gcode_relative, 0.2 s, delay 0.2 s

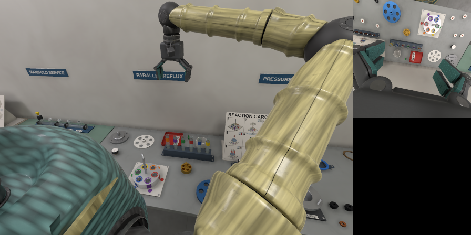R 664 0 551, 0 0 -100, 0 100 0, 112. Base. Camera 24 -238 789, 79 29 -54, 32 -95 -4

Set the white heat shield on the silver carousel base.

G91 G1 X7.8 Y20.3 Z-30.9 A-0.3 B-1.8 C1.1 S111.9
